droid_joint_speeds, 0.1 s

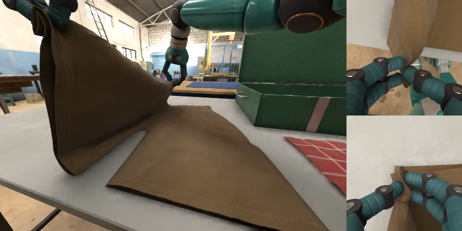R joints 109 24 -50 49 53 -77 151, 753 -1 124, 48 11 -87, -22 -94 -24, 1, tips 0 -8 142, 12 9 144, -12 10 144. L joints 118 68 -53 128 -64 104 -7, 358 138 229, 0 1 -100, -16 -99 -1, 0, tips 0 7 142, 12 -7 144, -12 -7 144. Torso joints 368. Base. Head 0 20. Camera 186 0 171, 94 0 -34, 0 -100 0

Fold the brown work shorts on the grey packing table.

[-0.19, 0.20, 0.07, 0.43, -0.05, 0.04, 0.25, 1.00, 0.000, 0.000, 0.000, 0.000, 0.000, 0.000, 0.000, 0.000, 0.000, 0.34, -0.08, -0.36, -0.01, 0.06, -0.23, 0.02, 1.00, 0.000, 0.000, 0.000, 0.000, 0.000, 0.000, 0.000, 0.000, 0.000, -0.003, 0.000, 0.000, 0.00, 0.00, 0.00]
